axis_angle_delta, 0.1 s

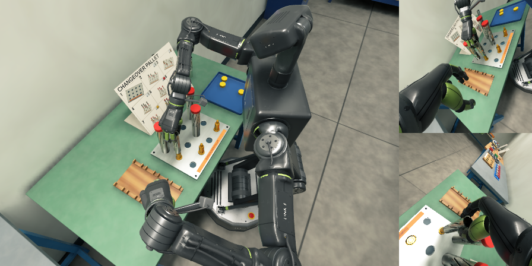R 380 79 210, 0 -1 -100, 38 92 -1, 24, tips 14 26 124, 23 63 125, 6 66 125, -10 43 56, -22 42 51. L 353 388 336, 0 0 -100, -42 91 -1, 52, tips 15 -14 124, 24 -80 125, 6 -80 125, -10 -40 66, -22 -39 59. Base. Camera 242 568 977, 4 -55 -83, -100 -7 0

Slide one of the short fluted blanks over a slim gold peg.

right position: 0.0 0.0 0.1; gripper: 0.9; thumb: 0.2 2.1 -0.6; index: -0.1 -1.0 -0.3; middle: 0.0 -1.0 -0.4; ring: 0.0 0.0 0.0; little: 0.0 0.0 0.0
left position: 0.0 0.0 0.0; rotation: -0.54 -0.84 -0.09 0.1; gripper: 5.2; thumb: 0.0 0.0 -0.1; index: 0.0 0.0 0.0; middle: 0.1 0.0 0.1; ring: 0.0 0.0 0.0; little: 0.0 0.0 0.0
base: 0.0 0.0 0.0
